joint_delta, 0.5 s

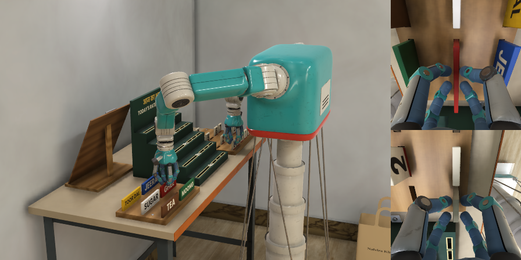R joints 57 60 -87 125 -119 71 126, 312 -240 837, 0 1 -100, -72 69 0, 22, tips 0 -17 123, 18 0 123, 0 19 123, -19 0 123. L joints 74 69 -105 111 -102 53 107, 381 332 846, 0 0 -100, 70 72 0, 21, tips 0 17 123, 18 0 123, 0 -18 123, -18 0 123. Torso joints 506. Base. Camera -454 2049 1618, 37 -88 -29, -92 -38 -1

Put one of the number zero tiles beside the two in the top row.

R495496498493495496498486t500504499i496500499m500491500r509500500 L481486500480490483498479t500493498i490500497m500510497r509500497 B500500500
